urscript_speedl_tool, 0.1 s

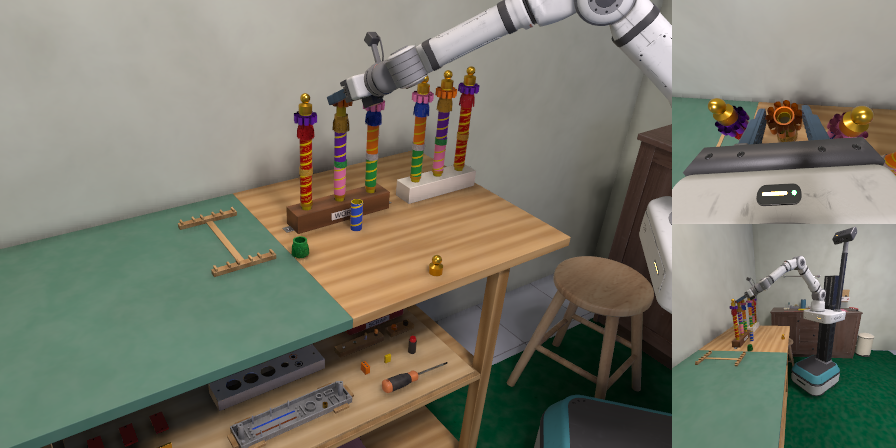R 21 451 1359, -57 50 65, 76 0 65, 50. Base. Camera 1547, 1 50 86, 100 -1 0

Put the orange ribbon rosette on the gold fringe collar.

speedl(in_tool([-0.029, -0.006, 0.014, 0.00, 0.00, 0.00]), a=5)
rq_move(148)
set_base([0.000, 0.000, 0.00])
